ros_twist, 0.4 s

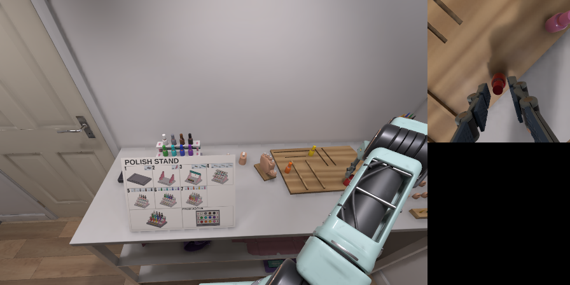R 486 -531 89, 9 -4 -99, -49 -87 -1, 31. Base. Head -2 40. Camera 5 132 713, 76 -3 -65, -3 -100 0

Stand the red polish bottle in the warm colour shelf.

twist: {linear: {x: 0.000, y: 0.000, z: -0.019}, angular: {x: 0.00, y: 0.00, z: 0.00}}
gripper: {position: 0.011}
cmd_vel: {linear: {x: 0.000, y: 0.000}, angular: {z: 0.000}}
head: {pan: 0.00, tilt: 0.00}
